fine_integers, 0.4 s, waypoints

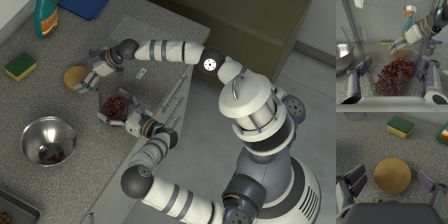R 715 -70 41, 67 32 -68, 43 -90 0, 120. L 539 7 85, 98 -16 -12, -17 -99 0, 97. Camera -9 906 1588, 21 -53 -82, -88 -47 8
71476,-7030,4133,-26549,-6060,-11697,11993,53948,729,8499,22669,-1931,20072,9720

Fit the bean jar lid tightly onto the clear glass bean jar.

72338,-6809,2876,-26473,-6072,-11825,11993,53917,717,8642,22654,-1926,20082,8598
